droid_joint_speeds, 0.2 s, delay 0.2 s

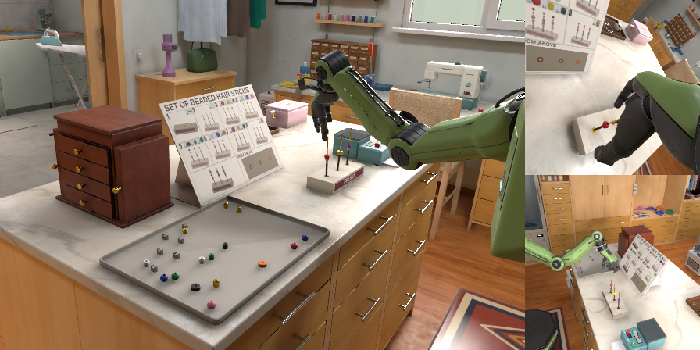R joints 51 38 74 -106 30, 567 -530 187, -14 -1 -99, 51 -86 -6, 46, tips 15 3 123, 15 84 118, 6 44 74, -10 40 66. Torso joints 710. Base. Camera 198 724 551, 37 -86 -36, -91 -41 4

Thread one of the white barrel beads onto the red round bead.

[-0.08, -0.39, 0.17, -0.07, -0.30, 0.79, 0.007, 0.034, -0.005, 0.009, -0.042, -0.002, 0.000, 0.000, 0.000, 0.000, 0.000, 0.000, 0.000, 0.000, 0.000, 0.00]
